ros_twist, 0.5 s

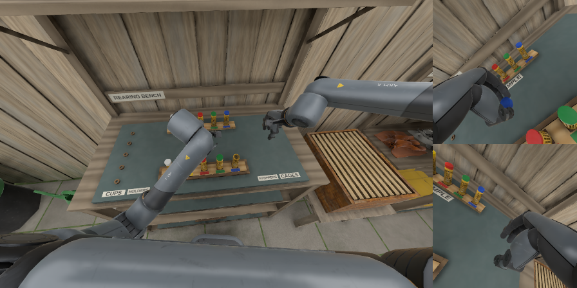R 540 -193 170, 0 1 -100, 100 9 0, 38, tips 17 19 124, 26 74 125, 6 74 125, -13 40 66. L 494 93 151, 0 0 -100, -100 -8 0, 20, tips 17 -27 123, 25 -63 125, 6 -64 124, -13 -42 57. Base. Head 3 53. Camera 124 4 621, 60 3 -80, 5 -100 0

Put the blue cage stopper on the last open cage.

right_twist: {linear: {x: 0.000, y: 0.000, z: 0.000}, angular: {x: 0.00, y: 0.00, z: 0.00}}
right_gripper: {position: 0.038}
right_thumb: {thumb_x: 0.000, thumb_y: 0.000, thumb_z: 0.000}
right_index: {index_x: 0.000, index_y: 0.000, index_z: 0.000}
right_middle: {middle_x: 0.000, middle_y: 0.000, middle_z: 0.000}
right_ring: {ring_x: 0.000, ring_y: 0.000, ring_z: 0.000}
left_twist: {linear: {x: -0.058, y: -0.227, z: 0.005}, angular: {x: 0.00, y: 0.00, z: 0.00}}
left_gripper: {position: 0.005}
left_thumb: {thumb_x: 0.000, thumb_y: 0.000, thumb_z: 0.000}
left_index: {index_x: 0.000, index_y: 0.000, index_z: 0.000}
left_middle: {middle_x: 0.000, middle_y: 0.000, middle_z: 0.000}
left_ring: {ring_x: 0.000, ring_y: 0.000, ring_z: 0.000}
cmd_vel: {linear: {x: 0.000, y: 0.000}, angular: {z: 0.000}}
head: {pan: 0.00, tilt: 0.00}
